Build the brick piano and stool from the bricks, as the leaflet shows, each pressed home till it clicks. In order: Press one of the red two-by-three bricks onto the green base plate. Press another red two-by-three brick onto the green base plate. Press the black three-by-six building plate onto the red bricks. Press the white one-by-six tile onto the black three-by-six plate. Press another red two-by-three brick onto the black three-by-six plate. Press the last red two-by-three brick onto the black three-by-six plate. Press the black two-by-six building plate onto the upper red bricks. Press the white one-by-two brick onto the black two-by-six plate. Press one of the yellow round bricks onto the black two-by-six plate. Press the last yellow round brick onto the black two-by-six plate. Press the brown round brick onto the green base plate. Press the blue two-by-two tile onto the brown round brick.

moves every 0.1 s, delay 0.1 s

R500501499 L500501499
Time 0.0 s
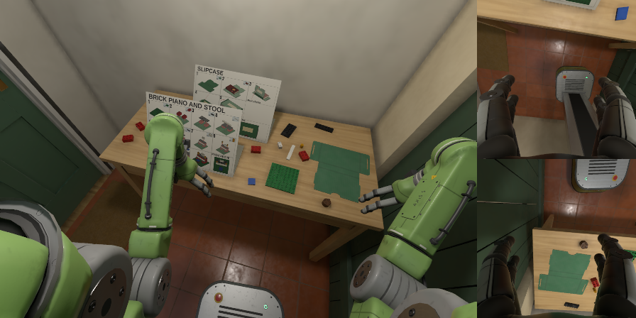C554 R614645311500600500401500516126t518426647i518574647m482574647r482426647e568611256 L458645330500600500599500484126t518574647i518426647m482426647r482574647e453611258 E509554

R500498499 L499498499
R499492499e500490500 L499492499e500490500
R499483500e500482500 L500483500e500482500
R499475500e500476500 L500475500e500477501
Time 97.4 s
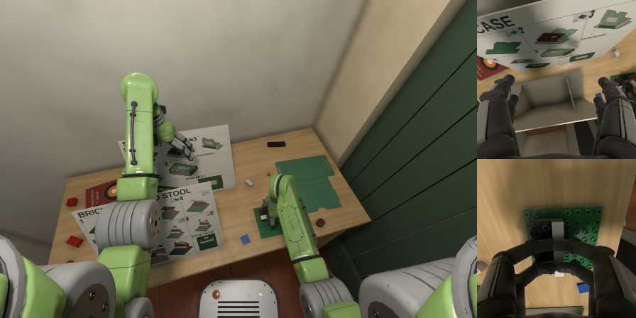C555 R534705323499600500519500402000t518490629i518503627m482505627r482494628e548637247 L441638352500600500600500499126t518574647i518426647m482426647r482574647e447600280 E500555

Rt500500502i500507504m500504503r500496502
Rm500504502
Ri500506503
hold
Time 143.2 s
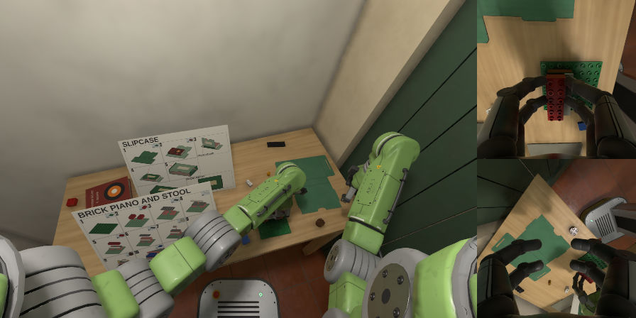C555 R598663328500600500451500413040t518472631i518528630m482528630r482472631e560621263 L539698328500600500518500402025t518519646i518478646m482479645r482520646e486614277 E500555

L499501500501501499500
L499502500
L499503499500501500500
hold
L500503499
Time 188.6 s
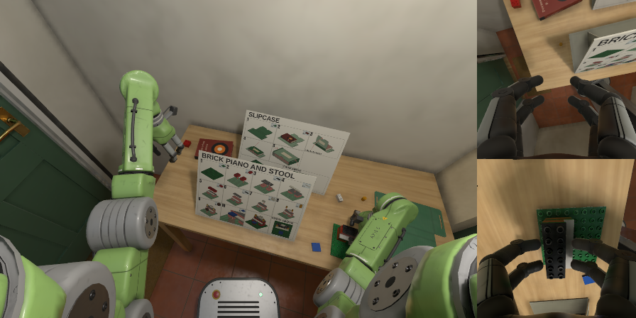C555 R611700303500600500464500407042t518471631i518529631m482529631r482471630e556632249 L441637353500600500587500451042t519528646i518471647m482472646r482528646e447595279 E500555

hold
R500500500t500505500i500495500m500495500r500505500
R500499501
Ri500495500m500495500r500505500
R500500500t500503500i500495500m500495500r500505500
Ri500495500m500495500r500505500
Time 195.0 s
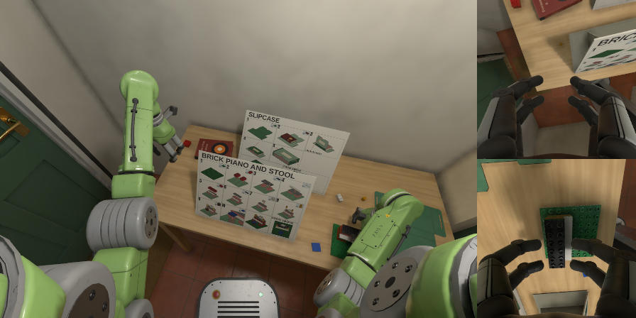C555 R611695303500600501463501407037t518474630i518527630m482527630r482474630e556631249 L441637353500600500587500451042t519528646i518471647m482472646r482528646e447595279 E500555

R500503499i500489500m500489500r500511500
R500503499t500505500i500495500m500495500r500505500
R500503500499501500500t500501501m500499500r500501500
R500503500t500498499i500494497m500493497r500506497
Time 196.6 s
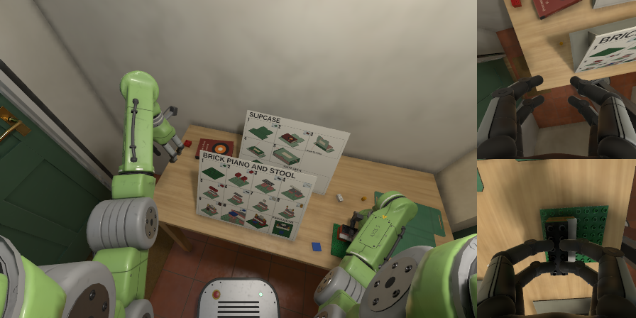C555 R613700305502600501463502407007t518489628i518512627m482511627r482491627e558633251 L441637353500600500587500451042t519528646i518471647m482472646r482528646e449595280 E500555

R498508497t500494506r500490507
R498502497t500494506i500506507m500508508r500490506
R498498497t500494505i500506506m500509507r500490505
R498498497t500495504
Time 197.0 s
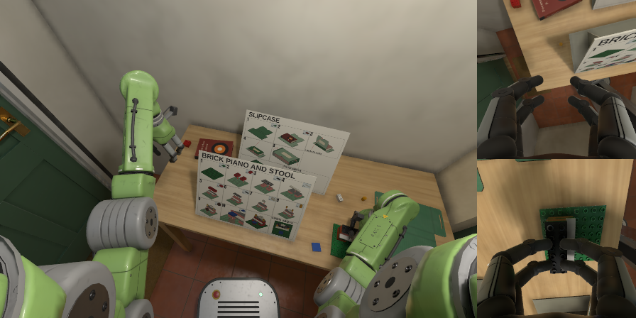C555 R611698304500600500463500407011t518486632i518513632m482513632r482484632e556632250 L441637353500600500587500451042t519528646i518471647m482472646r482528646e447595279 E500555

R499500498t500497502i500504502r500501499
Rt500499500m500503501r500506497
Rt500501499i500498497m500498497
R500501499t500499498i500499496m500497495r500502498
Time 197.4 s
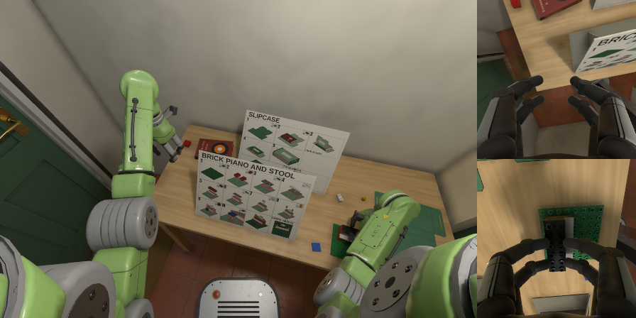C555 R611698304500600500463500407019t518483634i518518635m482519636r482483632e556632250 L441637353500600500587500451042t519528646i518471647m482472646r482528646e447595279 E500555

R500496499t500493499i500504497m500503496r500494499
R500489499t500489498i500511498m500510498r500488499
R500478499t500490499i500511499m500511499r500488499
R499471499r500492500
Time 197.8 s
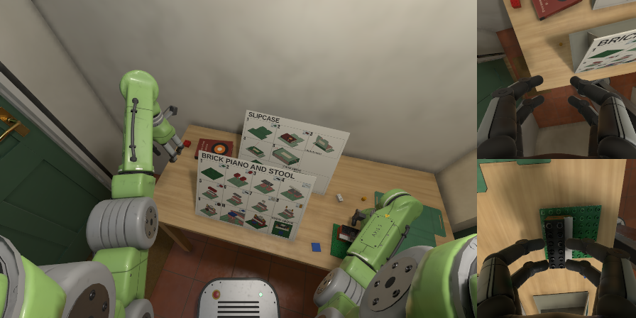C555 R611694303500600500463500407031t518475632i518522631m482523631r482478631e556631250 L441637353500600500587500451042t519528646i518471647m482472646r482528646e447595279 E500555

R500479500
Rt500500499
hold
R500501500
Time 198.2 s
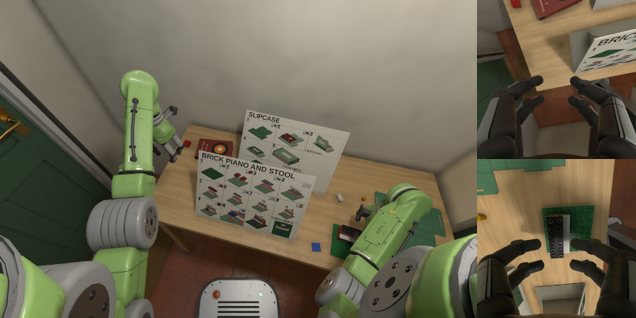C555 R611687304500600500463500407040t518471631i518528631m482528631r482473631e556629250 L441637353500600500587500451042t519528646i518471647m482472646r482528646e447595279 E500555

Ri500501500r500499500
Rt500495506i500506506m500505506r500494506
Rt500481514i500520514m500519514r500480514
Rt500470516i500535516m500535516r500464516
Rt500463510i500539510m500539510r500461510
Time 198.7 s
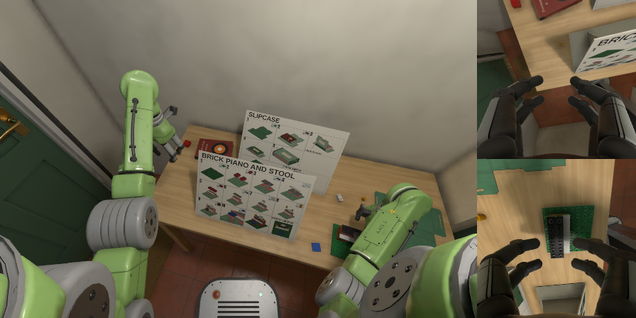C555 R611687304500600500463500407053t518466637i518535637m482534637r482465637e556629250 L441637353500600500587500451042t519528646i518471647m482472646r482528646e447595279 E500555

Rt500472503
Rt500484499m500513499
hold
Ri500501500
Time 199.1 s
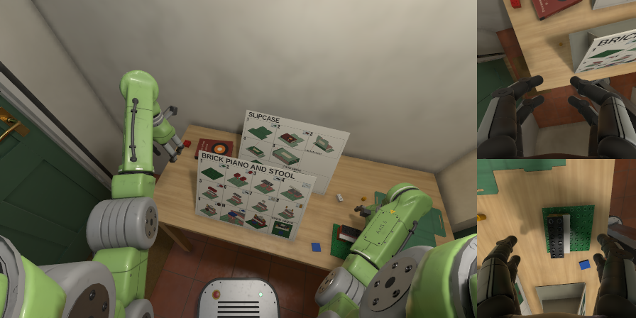C555 R611687304500600500463500407126t519427647i518573647m482573647r482427647e556629250 L441637353500600500587500451042t519528646i518471647m482472646r482528646e447595279 E500555

R500500500t500505500i500498500m500497500r500502500
R500497507t500511500i500492500m500491500r500508500
R500495515500501500500t500512500i500488500m500488500r500511500
R501496519500507500500t500510500i500489500m500489500r500510500
R501498520500513500500t500506500i500490500m500489500r500510500
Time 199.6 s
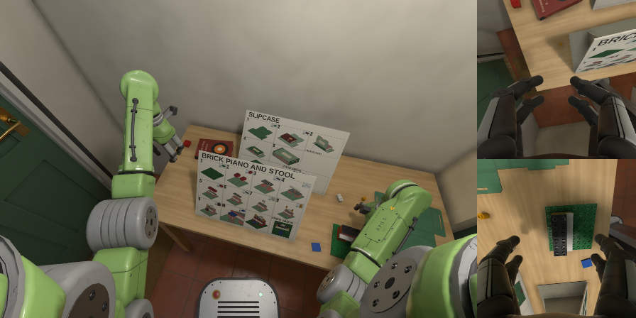C555 R611686307500600500462500407114t519436647i518566647m482565647r482434647e557629252 L441637353500600500587500451042t519528646i518471647m482472646r482528646e447595279 E500555

R501500520500517500500t500505500i500489500m500488500r500510500
R500500520500518500500t500504500i500489500m500488500r500510500
R500500520501518500500t500505500i500490500m500489500r500510500
R500500519501518500500t500507500i500489500m500488500r500510500
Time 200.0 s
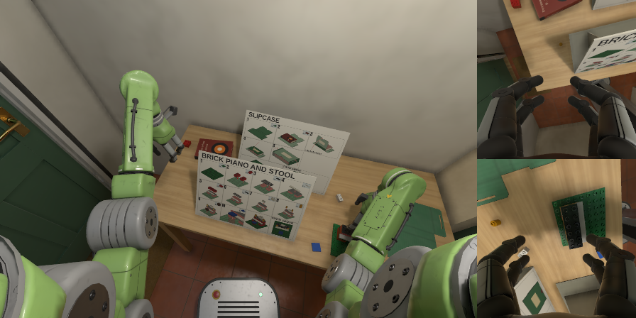C555 R611686315500600499443499418093t519444647i518553647m482551647r482446647e561629257 L441637353500600500587500451042t519528646i518471647m482472646r482528646e447595279 E500555

R500501519501519500500t500508500i500489500m500488500r500510500
R501500519500519500500t500508500i500489500m500488500r500510500
R501501519500518500500t500508500i500489500m500488500r500511500
R501501519501518500500t500508500i500488500m500488500r500511500
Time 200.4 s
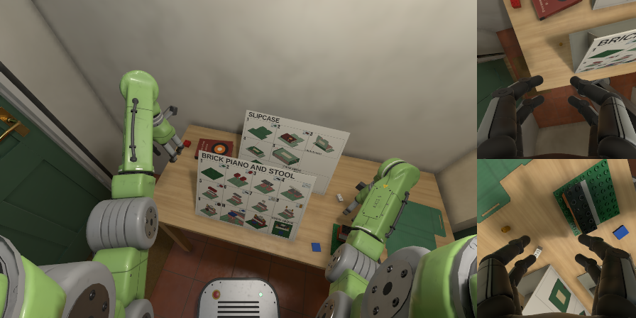C555 R611685323500600500423500436072t519453647i518541647m482538647r482457647e565629263 L441637353500600500587500451042t519528646i518471647m482472646r482528646e447595279 E500555

R501502519501518500500t500508500i500488500m500488500r500512500
R500502519501518500500t500511500i500488500m500495500r500513500
R500504519500518500500t500512500i500494500m500495500r500506500
R500505518500518500500t500512500i500495500r500507500
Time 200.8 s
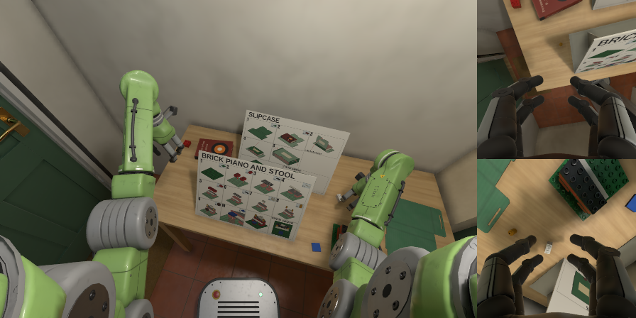C555 R612686332500600500409500458049t519463647i518528647m482525647r482471647e568628269 L441637353500600500587500451042t519528646i518471647m482472646r482528646e447595279 E500555

R500508516500518500500t500503499i500495499m500495499r500506499
R500511514501516499500t500510497i500482494m500483495r500520494
R501514508501510499500t500505500i500499500m500499500r500501500
R500515503501504500500t500508498i500492497m500492497r500508497
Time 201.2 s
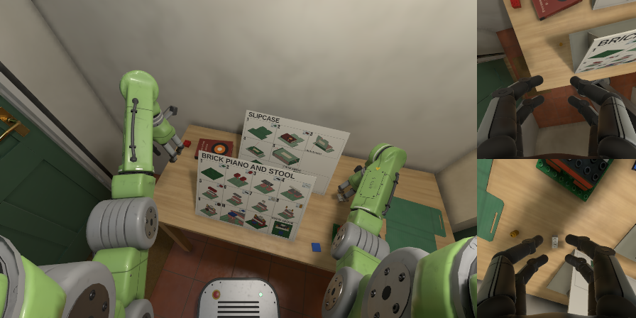C555 R612689339500600499402500482030t519473646i518519646m482519646r482480646e570628275 L441637353500600500587500451042t519528646i518471647m482472646r482528646e447595279 E500555

Rt500500501i500509502m500508502r500491502
R500504499r500494501
R500501499i500507502
hold
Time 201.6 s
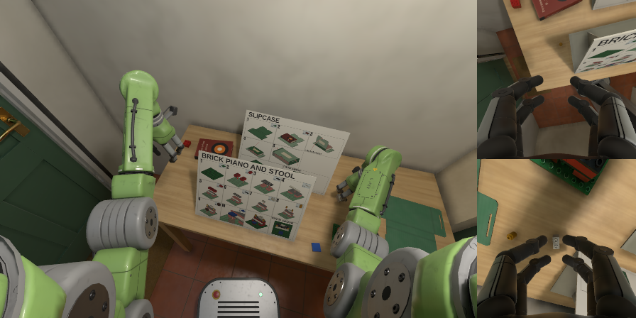C555 R612693340500600500401500485025t519478646i518519645m482519646r482481646e570628275 L441637353500600500587500451042t519528646i518471647m482472646r482528646e447595279 E500555

R499501499
R500508499
R500515499
R501519498
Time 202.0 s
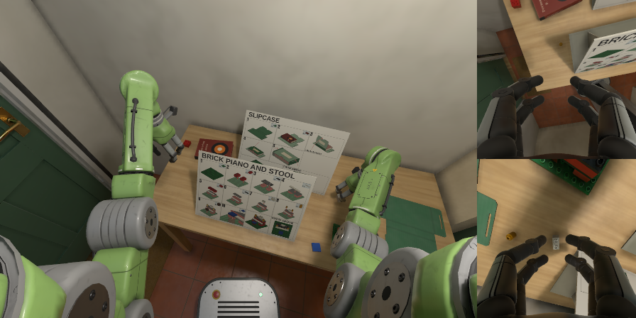C555 R612694340500600500401500485029t519478646i518522646m482522646r482478646e570629275 L441637353500600500587500451042t519528646i518471647m482472646r482528646e447595279 E500555

R501520498
R501521499
R500521499
R500516499
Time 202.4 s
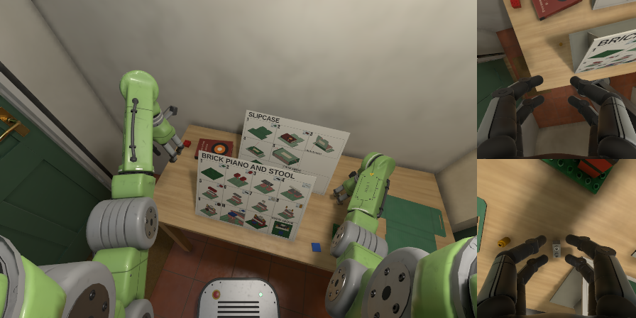C555 R612702340500600500401500485029t519478646i518522646m482522646r482478646e571630276 L441637353500600500587500451042t519528646i518471647m482472646r482528646e447595279 E500555

R499511499
R500507499
R500504499
hold
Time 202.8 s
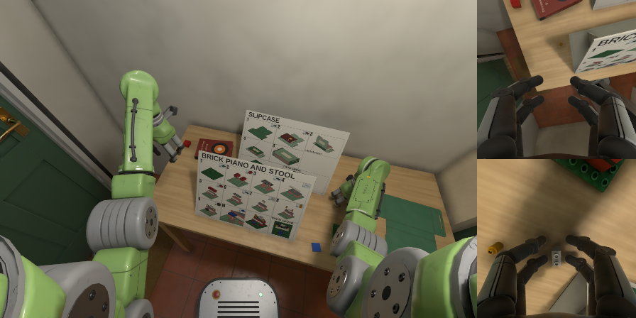C555 R612708340500600500401500485029t519478646i518522646m482522646r482478646e571630276 L441637353500600500587500451042t519528646i518471647m482472646r482528646e447595279 E500555

hold
R499501500500499499500m500497501r500503501
hold
Rm500497501
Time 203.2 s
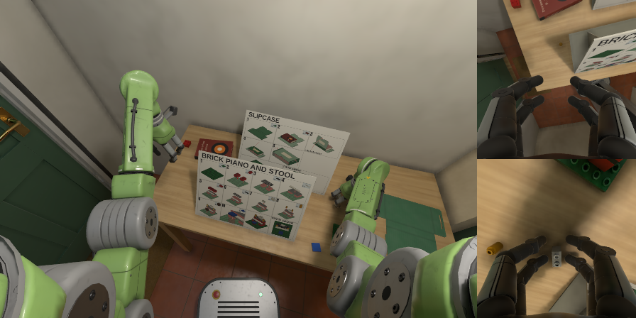C555 R612708340500600500401500484029t519478646i518522646m482521647r482478647e571631276 L441637353500600500587500451042t519528646i518471647m482472646r482528646e447595279 E500555

R500500499m500497501r500503501
Rm500497501r500503501
Rm500496500r500504500
Rm500495500r500505500
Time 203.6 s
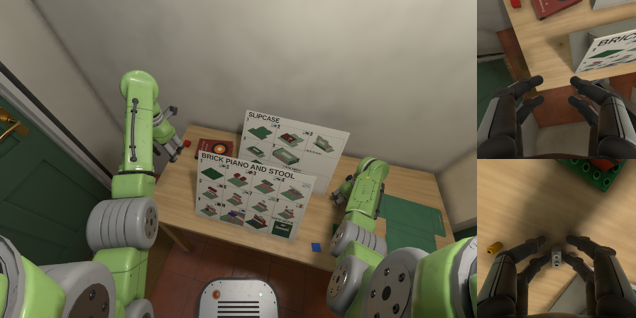C555 R612708340501600500401501484029t519478646i518522646m482518648r482482648e571631276 L441637353500600500587500451042t519528646i518471647m482472646r482528646e447595279 E500555

Rm500495499r500505499
Rm500495499r500505499
Rm500494499r500506499
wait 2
R500498499
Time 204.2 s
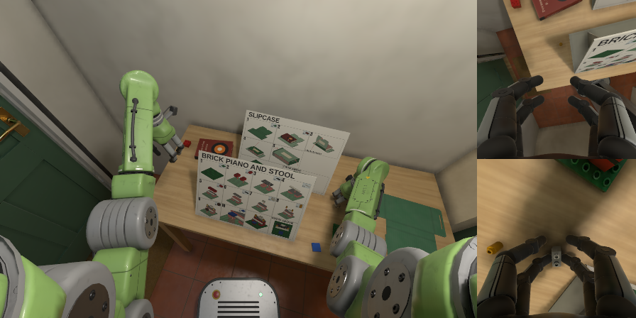C555 R612708340501600500401501484029t519478646i518522646m482514648r482486648e571631276 L441637353500600500587500451042t519528646i518471647m482472646r482528646e447595279 E500555

R500495499500499500500
R500490499
R499485499
R499480499
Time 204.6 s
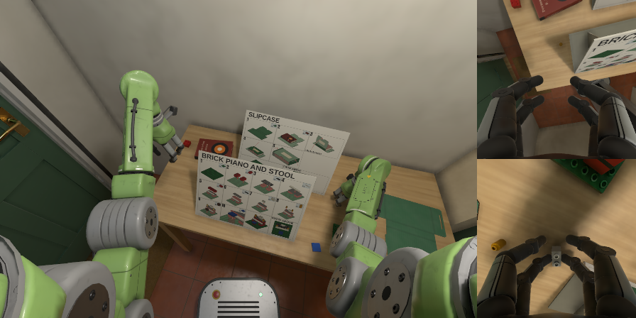C555 R612705340501600500401501483029t519478646i518522646m482514648r482486648e571630276 L441637353500600500587500451042t519528646i518471647m482472646r482528646e447595279 E500555

R500478500
R500485499
hold
R500500499
